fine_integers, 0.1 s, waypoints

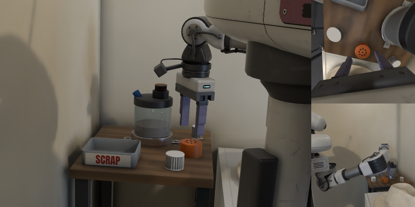R 723 -14 924, 3 1 -100, 100 7 3, 68. Base. Camera -267 428 1221, 92 -32 -22, -32 -95 4
72278,-1403,92372,21344,22862,377,6779,0,0,0

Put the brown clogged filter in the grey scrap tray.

75763,-169,101193,26537,15232,2501,6479,20,-1,-1
